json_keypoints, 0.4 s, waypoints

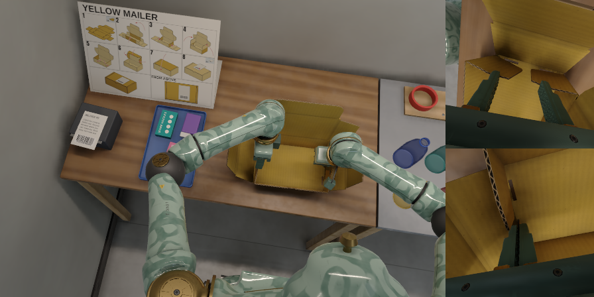R 526 -96 41, 17 0 -98, -4 100 0, 2. L 501 112 83, -12 0 -99, 99 5 -12, 57. Base. Camera 87 168 1179, 36 5 -93, 15 -99 1
{"right": {"points": [505.1, -96.2, 158.7, 526.4, -106.8, 40.6, 525.6, -84.5, 40.5]}, "left": {"points": [515.5, 111.9, 202.5, 538.9, 113.7, 78.7, 462.7, 109.8, 88.1]}, "base": [0.0, 0.0, 0.000]}

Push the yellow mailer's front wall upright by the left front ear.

{"right": {"points": [506.5, -95.1, 154.5, 527.0, -104.6, 36.2, 526.1, -84.7, 36.1]}, "left": {"points": [514.5, 113.1, 189.6, 536.9, 115.7, 68.2, 478.6, 112.7, 71.4]}}
